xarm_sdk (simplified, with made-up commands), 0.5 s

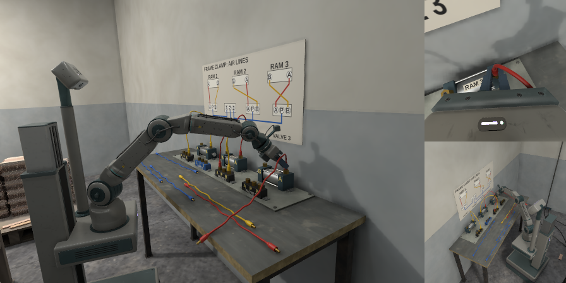R 805 -227 117, 70 -6 -71, -8 -100 1, 13. Base. Camera 242 -1088 429, 27 94 -20, 96 -29 -4
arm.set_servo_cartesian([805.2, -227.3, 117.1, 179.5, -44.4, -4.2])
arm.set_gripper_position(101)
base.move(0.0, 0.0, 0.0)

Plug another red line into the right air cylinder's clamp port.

arm.set_servo_cartesian([805.7, -227.5, 114.7, 180.0, -43.0, -4.4])
arm.set_gripper_position(2)
